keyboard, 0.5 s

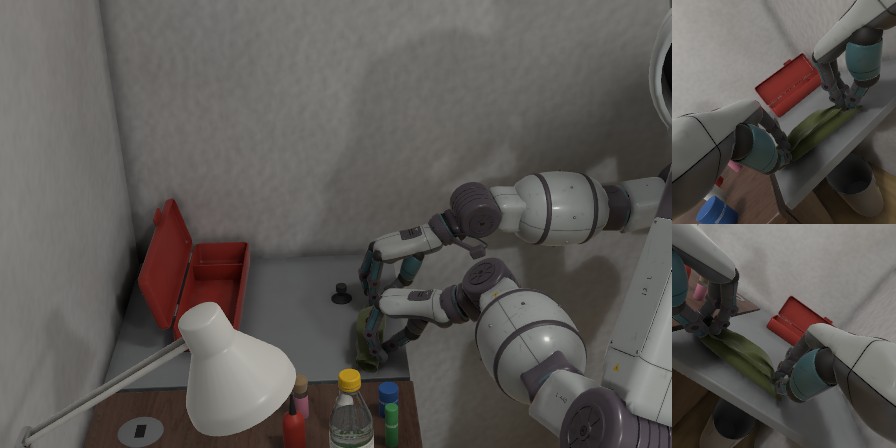R 44 1006 1583, -37 93 -3, -92 -38 -8, 0, tips 24 48 154, 32 65 155, 7 59 154. L 49 1007 1414, -37 92 10, 88 38 -27, 0, tips 24 -58 151, 30 -76 153, 6 -55 152. Base. Camera 1043, -2 47 88, 100 4 0

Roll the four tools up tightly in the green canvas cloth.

R> a1 L> w1
